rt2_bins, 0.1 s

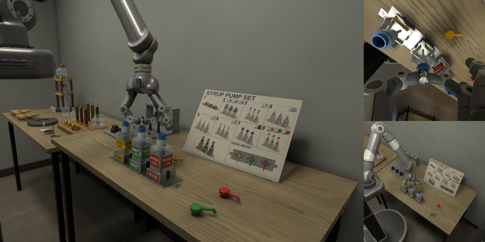R 420 -108 168, -8 -16 -98, 80 -60 3, 10, tips 0 -19 157, 30 95 176, 0 14 159, -30 95 176. Base. Camera 89 -882 381, 52 82 -23, 85 -53 3

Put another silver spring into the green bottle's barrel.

0 128 128 127 134 123 128 255 128 128 128 128 128 128 128 128 128 128 128 128 128 128 128
